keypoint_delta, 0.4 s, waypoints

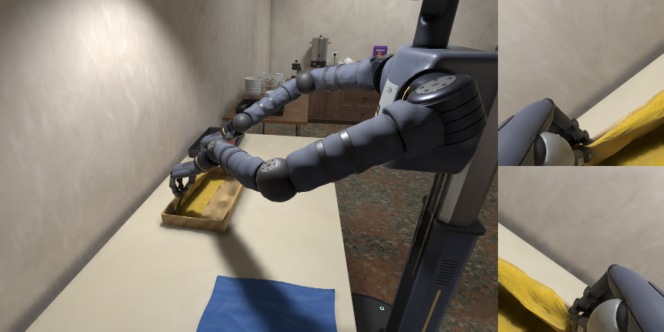R -175 508 1087, -23 97 5, -95 -24 21, 0, tips 15 39 123, 22 49 125, 3 46 125, -13 47 122, -27 49 109. L -231 515 862, -22 97 5, 95 23 -20, 0, tips 14 -40 124, 23 -51 126, 4 -50 125, -13 -47 122, -28 -49 109. Base. Camera 1409, 0 44 90, 100 1 0

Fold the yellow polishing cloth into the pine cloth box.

R532514494484497503485494503t503524489i497483492m502493496r500501500l500500500 L531512493483498505484495505t505471486i496517492m501508495r500499500l500500500 B500500499
